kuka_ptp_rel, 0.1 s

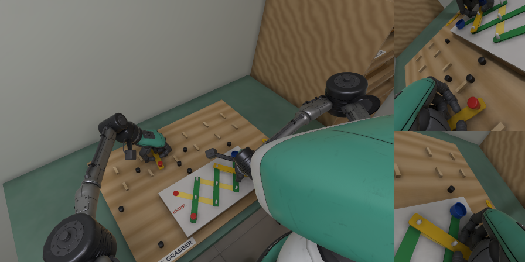R joints 103 46 -108 137 59 -108 146, 375 -165 829, -1 2 -100, 58 -81 -2, 6, tips 18 32 106, 18 61 108, 7 45 63, -10 43 56, -22 42 51. L joints 86 20 -78 58 110 -73 -71, 587 24 823, 0 0 -100, 19 98 0, 5, tips 18 -31 107, 18 -60 108, 7 -44 68, -10 -40 61, -21 -40 55. Torso joints 191. Base. Camera 109 220 1502, 54 -41 -73, -59 -81 2

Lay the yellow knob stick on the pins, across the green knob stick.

R: PTP_REL {A1 0.12, A2 0.01, A3 0.21, A4 0.01, A5 0.25, A6 -0.12, A7 -0.11}
R: GRIP(10.6)
R: SET_thumb({thumb_x 0.0, thumb_y -1.9, thumb_z 0.4})
R: SET_index({index_x -0.5, index_y 2.0, index_z 0.1})
L: PTP_REL {A1 0.67, A2 -1.04, A3 0.47, A4 -0.50, A5 0.51, A6 -4.73, A7 -5.04}
L: GRIP(0.0)
L: SET_middle({middle_x 0.0, middle_y 0.0, middle_z -1.5})
L: SET_ring({ring_x 0.0, ring_y -0.5, ring_z -1.5})
L: SET_little({little_x -0.1, little_y -0.7, little_z -1.0})
